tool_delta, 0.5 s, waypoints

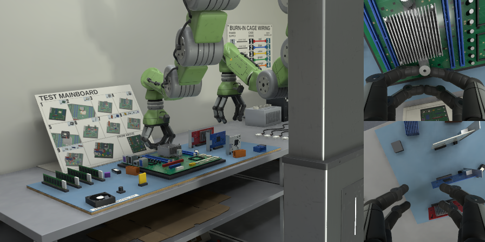R 178 279 1699, 0 100 0, -87 0 -48, 56, tips 19 -36 146, 18 36 147, -18 36 147, -18 -36 147. L -104 356 1553, 0 100 0, -87 0 -49, 13, tips 17 15 131, 18 -14 131, -18 -6 130, -18 6 130. Base. Camera 1258, -1 16 99, 100 4 0

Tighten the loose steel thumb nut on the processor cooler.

R500500500500500500501t500500500i500500500m500500500r500500500 L502508500500500450515t500507500i500493500m500487500r500514500 B500500500
